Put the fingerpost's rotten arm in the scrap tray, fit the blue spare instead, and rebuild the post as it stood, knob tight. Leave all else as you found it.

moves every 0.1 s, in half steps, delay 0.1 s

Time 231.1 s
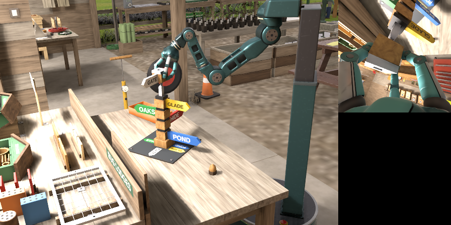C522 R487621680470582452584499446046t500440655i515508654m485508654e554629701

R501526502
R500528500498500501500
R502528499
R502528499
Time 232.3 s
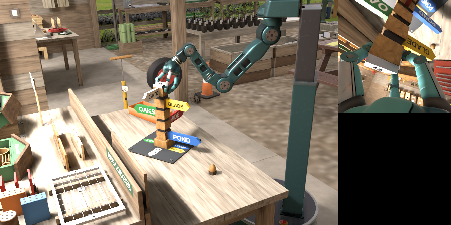C522 R488640680469581450584499446046t500440655i515508654m485508654e565641702

hold
hold
Rt500487498i503502500m497502500
Rt500477495i504503500m496503500
Rt500471492i506503500m494503500
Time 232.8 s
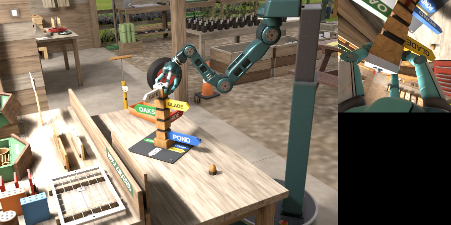C522 R488640679469581450584499446047t500439655i515509654m485509654e565642702

Rt500480495
Rt500494500i502501501m498501501
Ri498499501m502499501
Rt500499502i494496501m506497501
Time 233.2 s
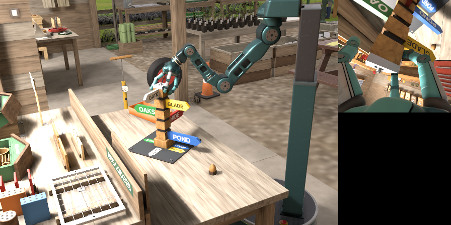C522 R487640680469581451584500446073t500412648i520512654m480512654e565642702

hold
hold
hold
hold
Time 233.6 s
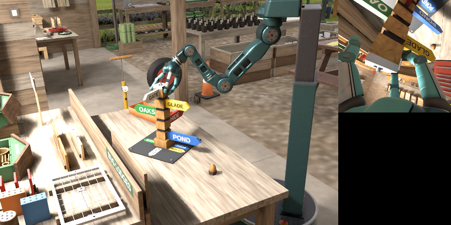C522 R488640679469581451584500446069t500411651i517510656m483510656e565642702

R506492504t500518501i513508496m508495496
R514482510t500524501
R517470517t500523501
R517462521500498500500t500517500
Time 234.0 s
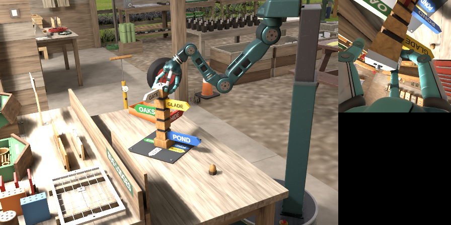C522 R489638680469581451584500446060t500426653i524514653m488507654e565642703

R525458514502496499500t500511500
R535460497502494499500t500516500i484491495m516491490
R548476458504486500500t500528498i469482485m531482476
R561498419508478499500t500539494i462478475m539478463
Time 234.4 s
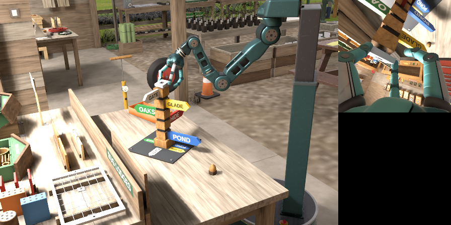C522 R494630683469581451585500448055t500437652i527516652m489507654e562639704

R569516384510470498500t500541493i477487484m523487477
R566530344508458499500t500540492i487492490m487507504
R557546364514464497500t500497504i530517514m451529529
R551548393514468497500
